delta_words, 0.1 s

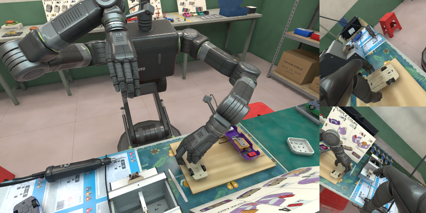R -89 260 452, 0 100 0, 29 0 -96, 96, tips 15 -12 123, 21 106 124, 4 106 125, -13 107 122, -28 104 102. L 99 523 383, 0 100 0, 95 0 32, 64, tips 15 -7 124, 23 -86 125, 6 -86 125, -10 -40 66, -21 -39 60. Base. Camera 1312, -1 61 79, 100 2 0

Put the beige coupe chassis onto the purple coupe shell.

R right 0 tipaway 0 L down 9 tipaway 0 open 1t500500500i500500500m500500500r500500501l500500500 B500500500
